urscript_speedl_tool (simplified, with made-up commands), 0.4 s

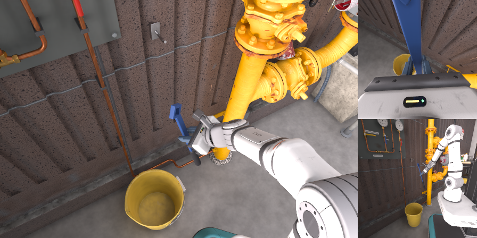R 37 775 433, -58 71 40, 46 -12 88, 22. Camera 1568, 2 84 54, 100 -2 0

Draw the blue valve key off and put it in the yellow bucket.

speedl(in_tool([-0.008, -0.151, 0.194, 0.30, -0.10, -0.30]), a=5)
rq_move(252)
